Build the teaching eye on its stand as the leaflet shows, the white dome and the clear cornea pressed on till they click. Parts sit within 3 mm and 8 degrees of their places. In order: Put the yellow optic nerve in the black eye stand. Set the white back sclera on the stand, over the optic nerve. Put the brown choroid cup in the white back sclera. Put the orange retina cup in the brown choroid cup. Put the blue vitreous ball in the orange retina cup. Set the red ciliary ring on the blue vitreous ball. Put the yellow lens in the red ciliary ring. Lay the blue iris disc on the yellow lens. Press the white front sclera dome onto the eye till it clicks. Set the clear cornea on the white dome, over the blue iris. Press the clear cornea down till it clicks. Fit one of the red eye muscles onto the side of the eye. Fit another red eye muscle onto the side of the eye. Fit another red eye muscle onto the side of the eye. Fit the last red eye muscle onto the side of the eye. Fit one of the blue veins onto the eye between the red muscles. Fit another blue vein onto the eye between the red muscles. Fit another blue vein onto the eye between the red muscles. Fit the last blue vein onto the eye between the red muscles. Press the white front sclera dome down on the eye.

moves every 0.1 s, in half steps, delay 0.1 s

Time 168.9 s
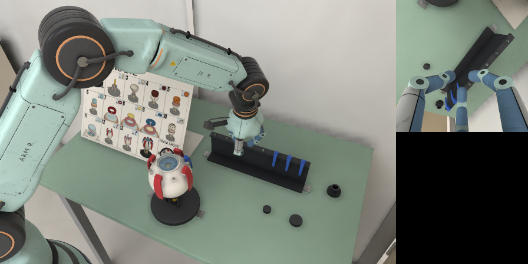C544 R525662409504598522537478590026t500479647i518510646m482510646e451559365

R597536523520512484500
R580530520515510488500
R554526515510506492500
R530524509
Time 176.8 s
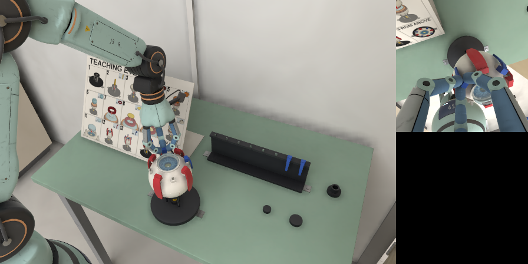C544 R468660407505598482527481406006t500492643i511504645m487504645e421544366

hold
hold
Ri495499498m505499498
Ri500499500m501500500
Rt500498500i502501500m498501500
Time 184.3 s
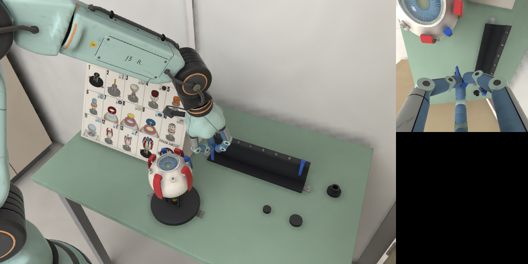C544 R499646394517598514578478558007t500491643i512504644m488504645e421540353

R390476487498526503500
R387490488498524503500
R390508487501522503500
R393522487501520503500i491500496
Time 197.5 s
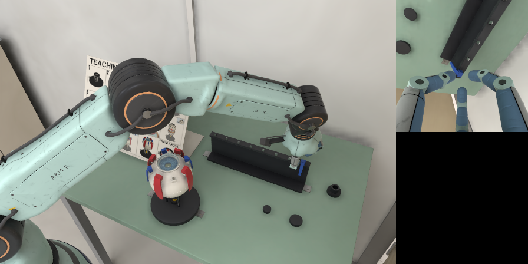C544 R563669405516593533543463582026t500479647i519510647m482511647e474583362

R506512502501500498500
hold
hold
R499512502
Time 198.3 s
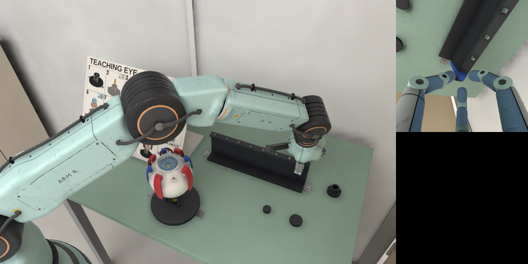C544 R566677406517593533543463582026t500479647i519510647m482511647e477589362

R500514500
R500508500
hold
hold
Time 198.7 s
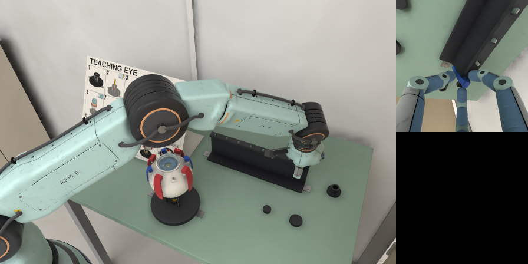C544 R566681406517593533543463582026t500479647i519510647m482511647e477590362

Rt500505500i495498500m504497500
hold
Rt500505500i495497500m504498500
Rt500505500i495497500m505498500
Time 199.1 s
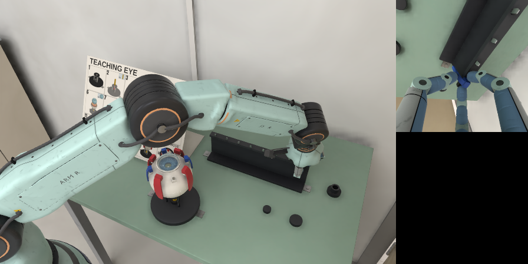C544 R565680406517593533543463582019t500483647i515509647m485508647e477590362

Rt500501500i498499499m501500500
Rt500503498i495497497m505497497
Rt500505497i491494495m509495495
Rt500507496i489493494m511494494
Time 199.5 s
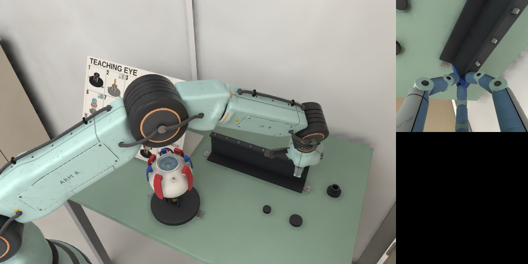C544 R565680406517593533543463582013t500487645i513507646m487507646e477590362

hold
Rt500502499
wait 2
R502494501493500503500
R501486503487500506500
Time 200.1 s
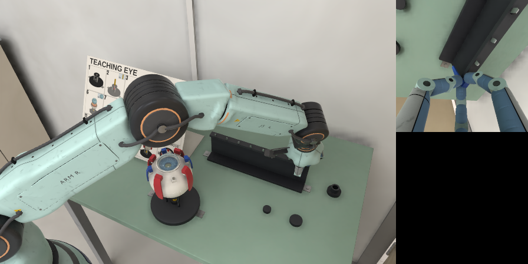C544 R566680406517593533543463583007t500492643i512505646m487506646e477591363

R502472501486500508500
R499460497487500506500i490498495
R487458475491498504500
R469460455496494502500
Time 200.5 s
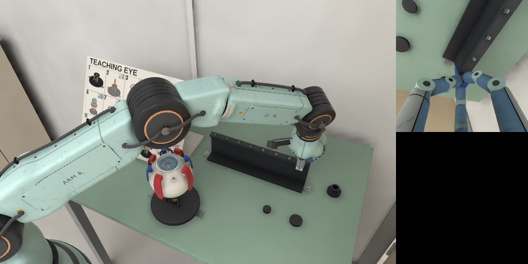C544 R565675406513596524544473586007t500492643i512504645m487504645e478593364

R443462448499488502500m510498496
R419466452497482501500
R401468459496476500500
R393472463494472501500t500502499
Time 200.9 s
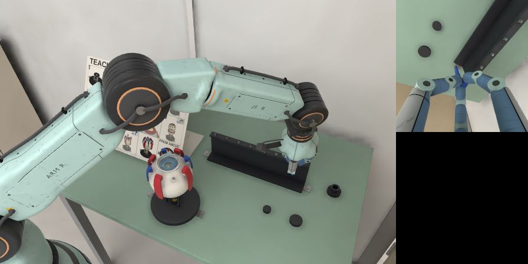C544 R554667395510597523537475590007t500492643i512504645m487504646e469575360

R391476467496468502500
R390478468496466502500
R390476468496466502500
R390476468496464502500m510498495
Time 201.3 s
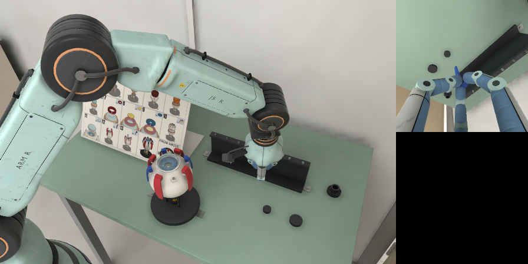C544 R530661388506597522515477596007t500492643i511504645m487504646e453557356

R388476467496464502500
R390476468496468502500
R392478469498470503500i491499496
R389478470498472503500m510499496
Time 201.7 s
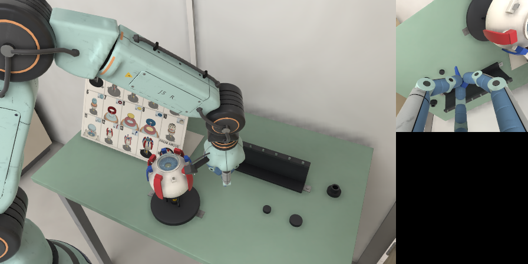C544 R505656380500598521491480597007t500492643i512504645m487504645e436545352

R397480475498476503500
R409486483500482504500
R433502501501490503500
R458516518499494502500
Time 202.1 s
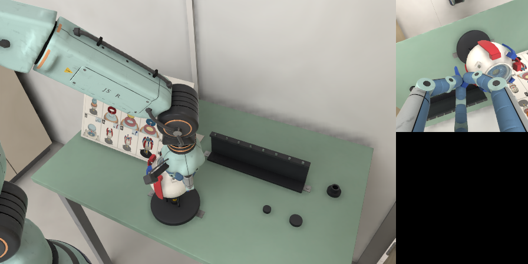C544 R483652375495598520474480594007t500492643i512504645m488505646e418538348

R476522527
R488522526
R495514516
hold
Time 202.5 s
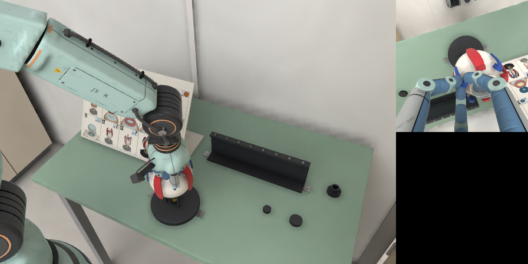C544 R476656379494598519472480594007t500492643i512504645m488505646e417538349

hold
hold
R503500502
R506502502500496500500
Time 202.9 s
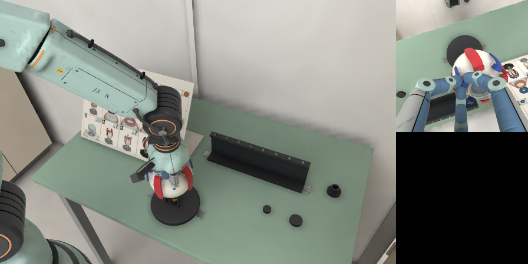C544 R476657380494598519472480594007t500492643i512504645m488505646e417538349

R506504502500494500500
R503506499
R500506500
R500506500
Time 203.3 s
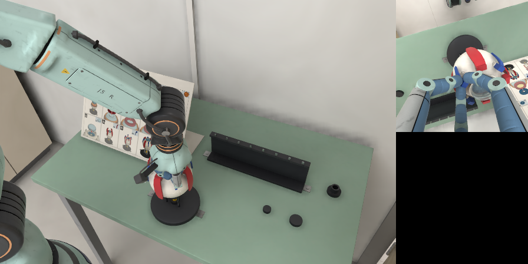C544 R477658380494598519469480593007t500492643i512504645m488505646e419539350

R500508500
R500508500
R500506500i490499495
hold
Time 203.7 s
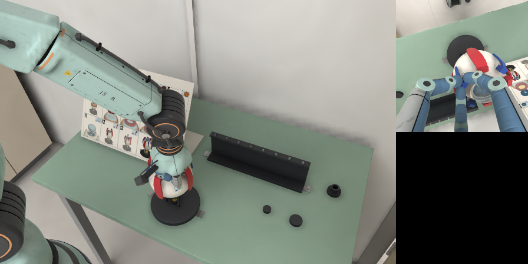C544 R477659380494598519469480593007t500492643i512504645m488505646e420539350

hold
Ri490499496
hold
Rt500501500i495500498m505499498
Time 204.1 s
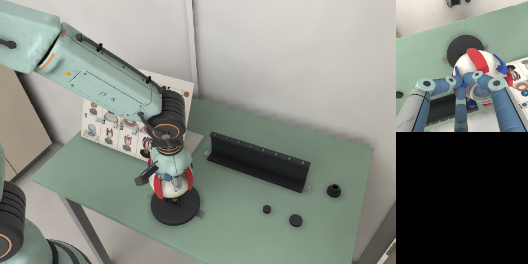C544 R477660380494598519469480593007t500492643i512505645m487505646e420539350

Rt500499500i500499500m500499500
Rt500498500i502501500m498501500
Rt500496500i503502500m497502500
hold
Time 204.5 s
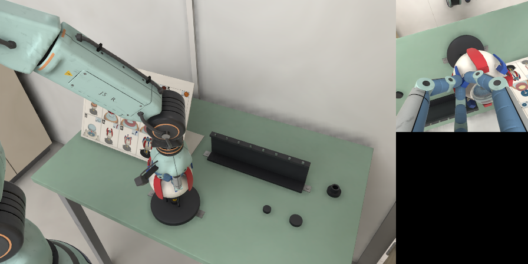C544 R477660380494598519469480593010t500491643i514505646m486505646e420539350

hold
Rt500495502i502502500m499502500
Rt500494503i502502501m499503501
R500492500t500494503i501502501
R500478500i501502501
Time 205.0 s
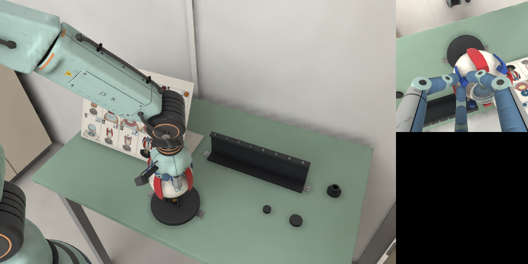C544 R477660380494598519469480593018t500485645i516508646m484508646e420539350

R499464502498498499500t500486501i510507500m490507500
R499456502493492496500t500480500i516510500m484510500
R497450512487484494500
R491442530484476492500
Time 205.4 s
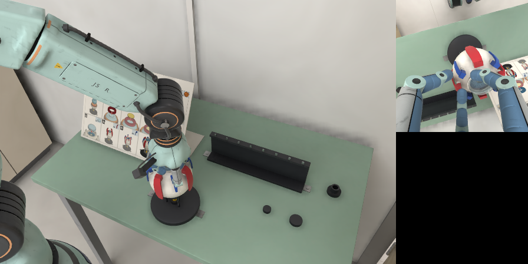C544 R477653380495598517466483593041t500471647i524514647m476514647e415538349

R487438546482472491500
R483442553481474493500
R485454547486482496500
R490466534
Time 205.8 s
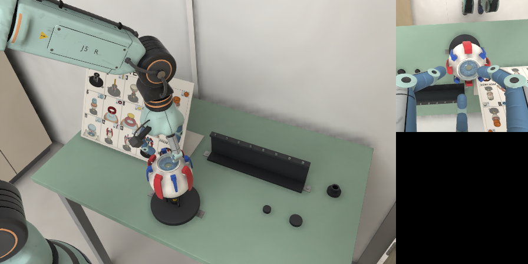C544 R474640388499600502449498586059t500462646i532519647m467519647e409536348

R495480518
hold
R499500502
hold
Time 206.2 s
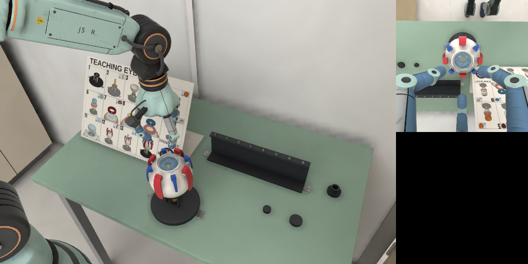C544 R472635393500600500446500584060t500462646i533519647m467519647e408536348

hold
R500502500t500488500i511506500m489506500
R500506500t500476500i521512500m479512500
R500510500t500467500i529517500m471517500
R499514502t500469500i528516499m472516499
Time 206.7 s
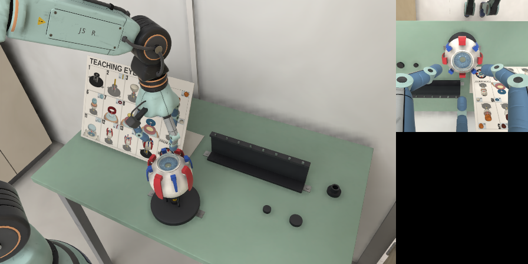C544 R472635393500600500446500584082t500450647i542524647m458524647e408536348

R499516502
R501520503i509505499
R500524504
R498526503
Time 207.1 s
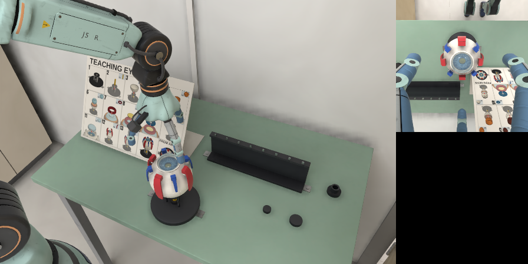C544 R472639394500600500446500584142t500420647i569540646m431540647e410537349

R499526502501498498500
R501526503
R498526503
R498524503
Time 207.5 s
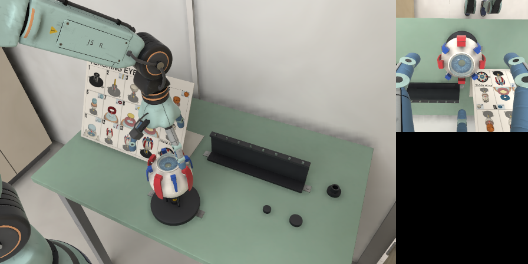C544 R472645394500600500445500584142t500419647i570540646m430540646e412537351

R499520502
R500518500
R500516500
R502512501
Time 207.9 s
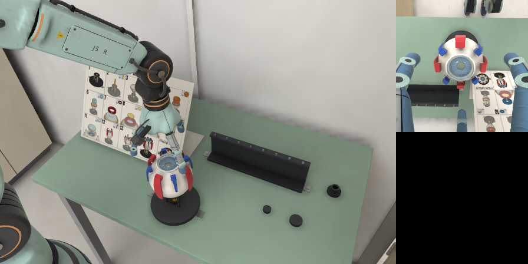C544 R472650395500600500445500584142t500419647i570540646m430540646e414538353

R500508500
R500506500
hold
hold
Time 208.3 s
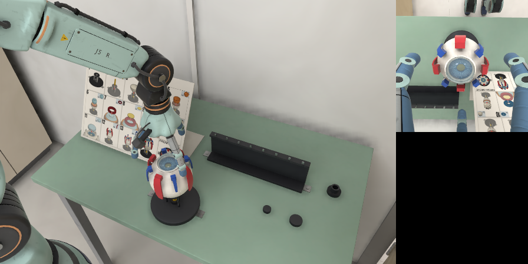C544 R472652395500600500445500584142t500419647i570540646m430540646e415538353

hold
R500518500
R500538500
R500552500
